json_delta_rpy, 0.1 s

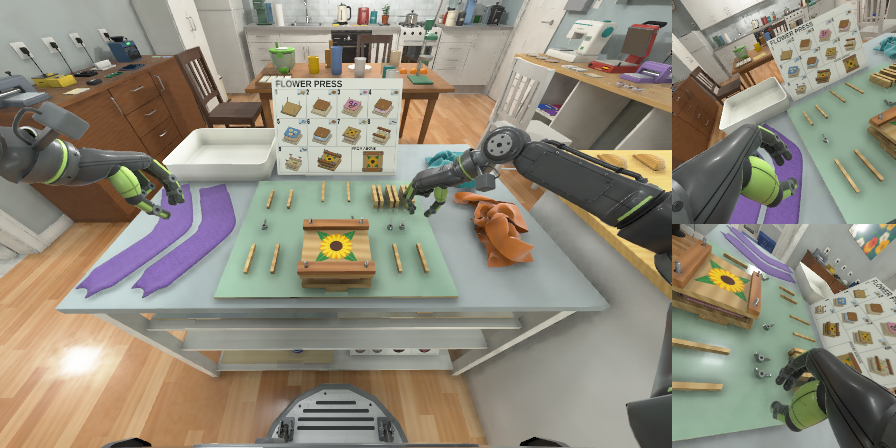R 536 -221 859, 0 0 -100, 46 89 0, 22, tips 15 28 124, 24 65 125, 6 65 125, -10 40 66, -21 39 59. L 417 310 981, 0 -27 -96, -100 -1 0, 24, tips 15 -28 124, 24 -67 125, 6 -67 125, -10 -40 67, -22 -39 60. Base. Head 0 46. Camera 102 0 1255, 70 0 -72, 0 -100 0

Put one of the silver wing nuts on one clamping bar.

{"right": {"position": {"x": -6.1, "y": 8.9, "z": 0.3}, "rotation": {"roll": -0.1, "pitch": 0.0, "yaw": 0.2}}}
